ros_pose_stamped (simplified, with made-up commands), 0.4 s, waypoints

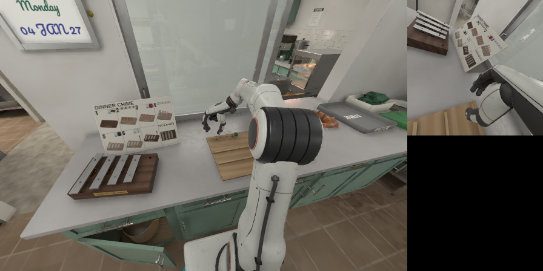R 638 -56 1078, 0 2 -100, 65 76 1, 48, tips 21 32 176, 34 101 178, 9 101 178, -14 57 94, -30 56 84. Base. Camera 25 138 1563, 75 -17 -64, -21 -98 0
pose: {position: {x: 0.6378, y: -0.0556, z: 1.0784}, orientation: {x: -0.345, y: -0.939, z: -0.007, w: 0.004}}
gripper: {position: 0.0479}
thumb: {thumb_x: 0.0210, thumb_y: 0.0321, thumb_z: 0.1764}
index: {index_x: 0.0340, index_y: 0.1014, index_z: 0.1779}
middle: {middle_x: 0.0088, middle_y: 0.1012, middle_z: 0.1779}
ring: {ring_x: -0.0141, ring_y: 0.0569, ring_z: 0.0938}
little: {little_x: -0.0303, little_y: 0.0558, little_z: 0.0842}
base: {forward: 0.0000, left: 0.0000, turn_left: 0.000}

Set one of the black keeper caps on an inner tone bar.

pose: {position: {x: 0.6601, y: -0.1974, z: 1.0609}, orientation: {x: -0.415, y: -0.910, z: -0.003, w: 0.002}}
thumb: {thumb_x: 0.0208, thumb_y: 0.0322, thumb_z: 0.1764}
index: {index_x: 0.0340, index_y: 0.1018, index_z: 0.1779}
middle: {middle_x: 0.0088, middle_y: 0.1011, middle_z: 0.1779}
ring: {ring_x: -0.0142, ring_y: 0.0570, ring_z: 0.0937}
little: {little_x: -0.0297, little_y: 0.0553, little_z: 0.0835}
